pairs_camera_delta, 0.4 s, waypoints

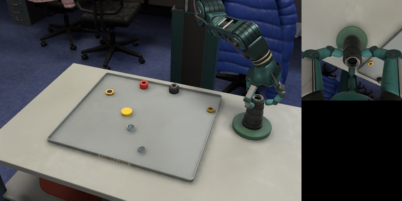R 345 8 1060, 1 80 61, -96 -16 23, 49, tips 0 -32 137, 28 16 138, -29 17 139. Base. Camera 755, -1 -80 -60

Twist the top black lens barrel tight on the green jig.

position x=+2 y=+1 z=-2 rotation rx=-0.9 ry=-43.3 rz=-33.3 grip=-8 thumb thumb_x=+0 thumb_y=+4 thumb_z=+0 index index_x=-4 index_y=-2 index_z=-1 middle middle_x=+4 middle_y=-2 middle_z=-2 | base forward=+0 left=+0 turn_left=+0.0
